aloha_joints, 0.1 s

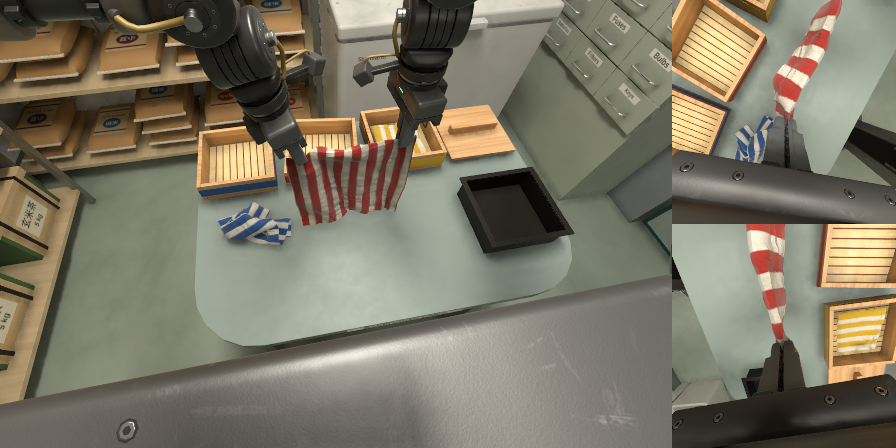R joints 114 28 -116 110 -70 16 75, 500 -208 257, -1 0 -100, 100 9 -1, 2. L joints 103 9 -98 101 -67 8 106, 491 -15 260, 5 -25 -97, -98 -20 1, 2. Torso joints 796. Camera 115 -12 674, 48 -9 -87, -18 -98 0
[1.792, 0.154, -1.704, 1.765, -1.178, 0.134, 1.855, 0.02, 1.990, 0.481, -2.021, 1.915, -1.216, 0.272, 1.306, 0.02, 0.796]

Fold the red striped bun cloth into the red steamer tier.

[1.810, 0.148, -1.701, 1.723, -1.183, 0.175, 1.793, 0.00, 2.007, 0.488, -2.010, 1.918, -1.232, 0.290, 1.341, 0.01, 0.796]
